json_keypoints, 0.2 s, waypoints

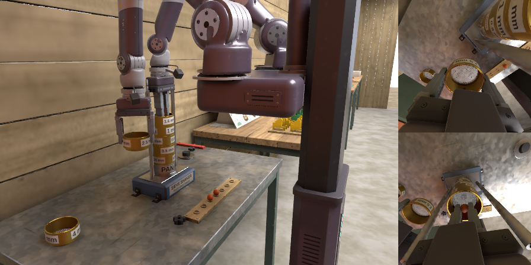R 376 0 1035, -1 -1 -100, -1 -100 1, 18. L 362 150 981, 0 0 -100, -82 -57 0, 81. Base. Camera -226 785 1210, 49 -84 -24, -87 -50 -2
{"right": {"points": [377.1, 0.8, 1155.3, 375.9, 18.7, 1035.1, 375.4, -19.5, 1035.5]}, "left": {"points": [362.9, 149.4, 1100.7, 320.8, 121.2, 980.8, 404.1, 178.3, 980.6]}, "base": [0.0, 0.0, 0.000]}

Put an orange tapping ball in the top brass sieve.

{"right": {"points": [376.9, 0.1, 1134.9, 376.0, 13.6, 1014.8, 375.6, -15.1, 1015.0]}, "left": {"points": [363.0, 149.5, 1100.9, 325.3, 124.4, 981.0, 399.5, 175.3, 980.8]}, "base": [-0.2, 0.0, 0.000]}
